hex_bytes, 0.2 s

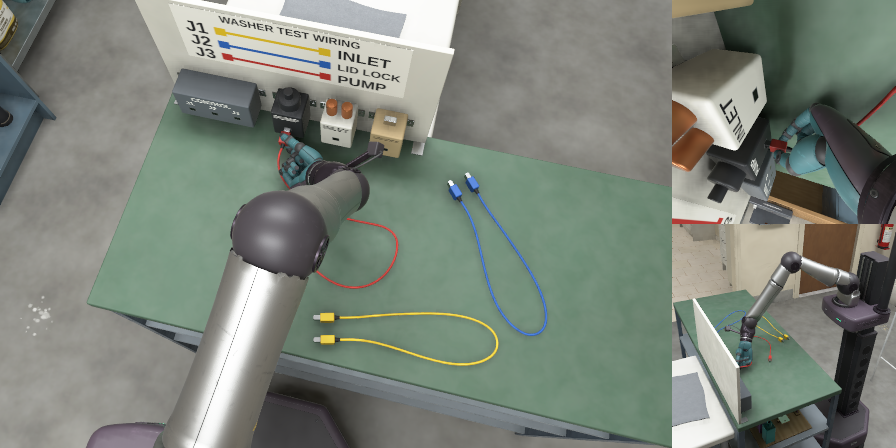R -99 937 529, -65 5 76, 4 100 -3, 2, tips 14 35 124, 16 60 125, 7 45 62, -10 42 56, -22 42 51. Base. Camera 987, 0 94 35, 100 0 0

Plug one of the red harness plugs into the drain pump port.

8417D183077D806890FFF8228DE777839733773800800800800800800800800800800800800
